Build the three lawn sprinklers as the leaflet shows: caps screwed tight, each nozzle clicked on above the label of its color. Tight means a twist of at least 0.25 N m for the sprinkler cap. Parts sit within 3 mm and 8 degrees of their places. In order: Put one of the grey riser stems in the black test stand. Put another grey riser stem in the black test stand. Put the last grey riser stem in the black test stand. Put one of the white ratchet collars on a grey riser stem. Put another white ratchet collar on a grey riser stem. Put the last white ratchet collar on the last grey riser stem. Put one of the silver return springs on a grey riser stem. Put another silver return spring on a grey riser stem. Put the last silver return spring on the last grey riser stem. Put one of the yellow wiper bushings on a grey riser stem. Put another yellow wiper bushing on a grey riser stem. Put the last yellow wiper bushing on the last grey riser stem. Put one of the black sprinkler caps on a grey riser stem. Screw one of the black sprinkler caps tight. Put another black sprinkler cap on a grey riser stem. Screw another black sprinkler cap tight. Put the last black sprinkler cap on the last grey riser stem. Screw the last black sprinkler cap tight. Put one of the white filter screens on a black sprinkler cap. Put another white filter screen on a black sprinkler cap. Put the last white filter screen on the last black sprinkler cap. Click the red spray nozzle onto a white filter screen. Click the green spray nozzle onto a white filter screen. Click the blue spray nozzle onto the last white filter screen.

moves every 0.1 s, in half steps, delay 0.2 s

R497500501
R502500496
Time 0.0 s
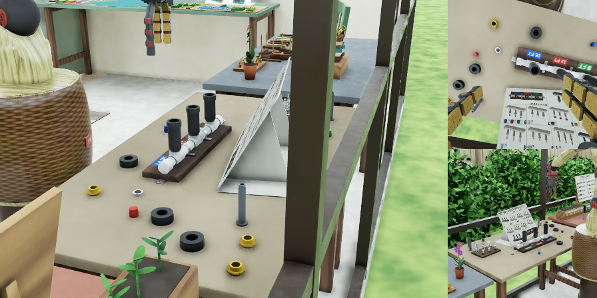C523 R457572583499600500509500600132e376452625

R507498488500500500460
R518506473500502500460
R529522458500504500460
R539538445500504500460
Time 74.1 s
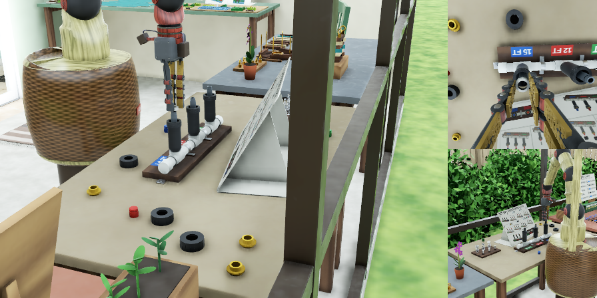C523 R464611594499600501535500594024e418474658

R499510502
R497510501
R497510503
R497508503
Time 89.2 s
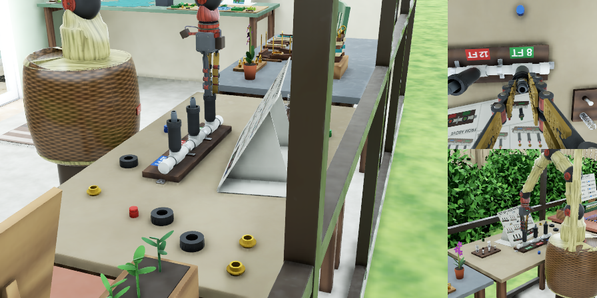C523 R487618655499600500536500593025e428469685

hold
R497500501
hold
R497498501
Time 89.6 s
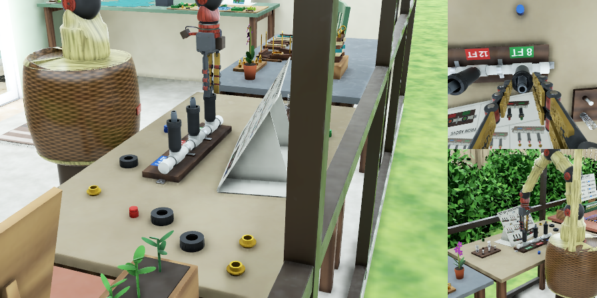C523 R488618655499600500536500593038e428469685

R498486499
R498470499
R501450503
R509440510500500500503
R533442529
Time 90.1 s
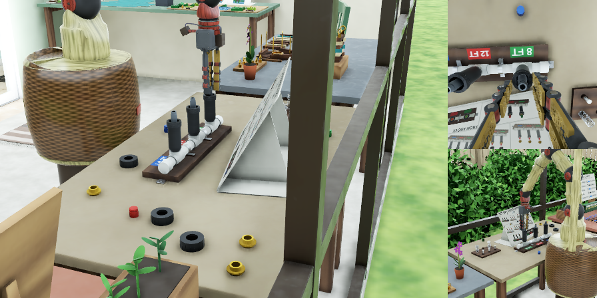C523 R488614655499600500536500593038e425466687

R559456551
R573480564
R578500568
R578514568
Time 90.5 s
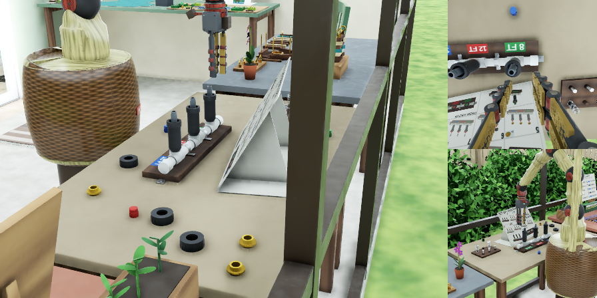C523 R499602664499600500536501593041e426465692

R578520566
R578524566
R576528567
R576532565
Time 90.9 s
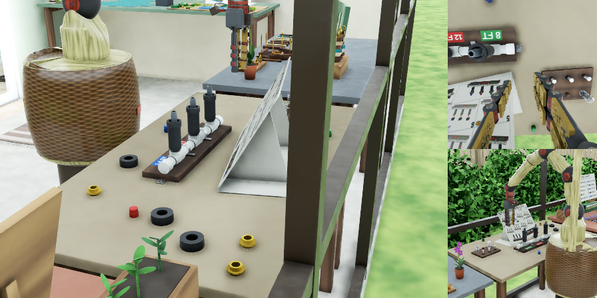C523 R514605676498600499536501593041e438470697

R575536565
R575538565
R574540562
R574544562
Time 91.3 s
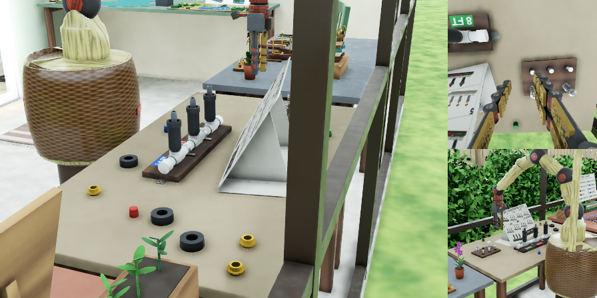C523 R531612691498600499536501593041e452479702

R574546562
R572548561
R569550558
R556550548
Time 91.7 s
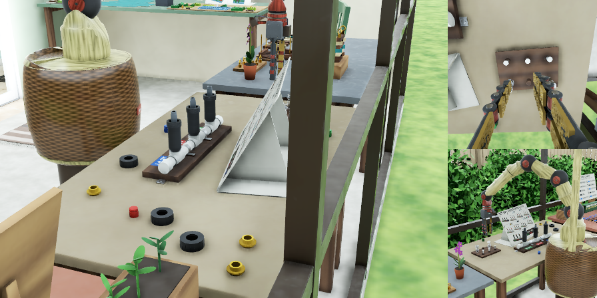C523 R547621704498600499536501593041e465492708

R543544536
R526538520
R513528510
R506516502
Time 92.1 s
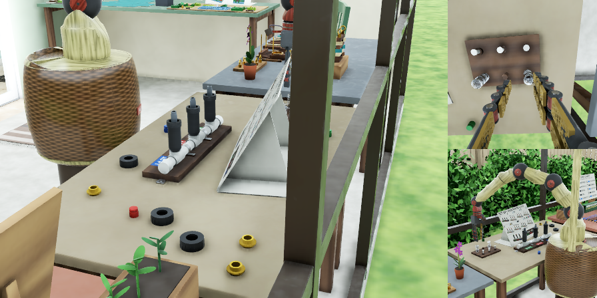C523 R559630714498600499536501593041e473503712

hold
hold
hold
hold
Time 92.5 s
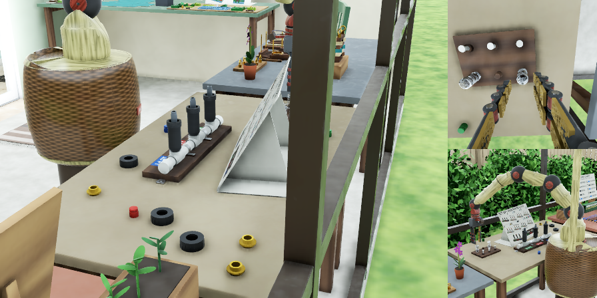C523 R560633715499600500536501593041e474504713

hold
R497500497
hold
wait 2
R497508501
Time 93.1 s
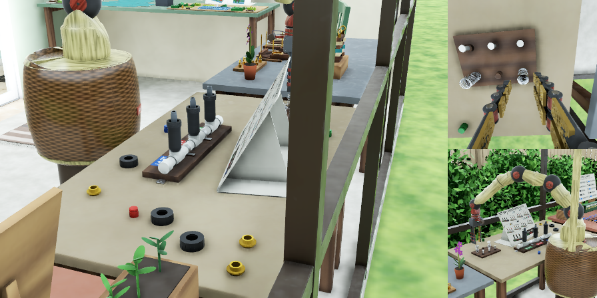C523 R560633715499600500536501593041e474504712

R496516500
R496524500
R498524499
R498524499
R498520499
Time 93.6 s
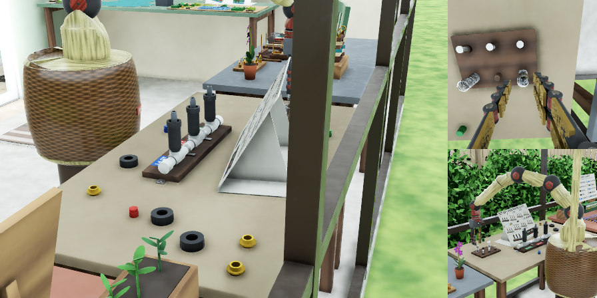C523 R560637715499600500536501593041e475507713

R498514499
R498510499
hold
hold
